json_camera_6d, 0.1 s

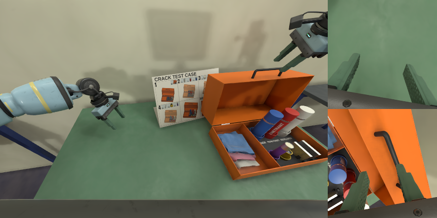R 457 -177 423, 1 40 92, 1 -92 40, 44. L -234 64 561, 35 74 57, -26 67 -70, 70. Base. Head 0 44. Camera 551, 0 -72 -70
{"right": {"position": [0.457, -0.177, 0.423], "rotation": [-1.000, -0.003, 0.007, 0.006, -0.915, 0.403], "gripper": 0.044}, "left": {"position": [-0.234, 0.064, 0.561], "rotation": [0.900, -0.099, -0.425, -0.258, 0.666, -0.700], "gripper": 0.070}, "base": [0.000, 0.000, 0.000], "head": [0.001, 0.769]}

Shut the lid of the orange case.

{"right": {"position": [0.461, -0.196, 0.441], "rotation": [-0.991, 0.126, 0.034, -0.105, -0.924, 0.368], "gripper": 0.044}, "left": {"position": [-0.234, 0.063, 0.561], "rotation": [0.900, -0.099, -0.425, -0.258, 0.666, -0.700], "gripper": 0.070}, "base": [0.000, 0.000, 0.000], "head": [0.001, 0.770]}
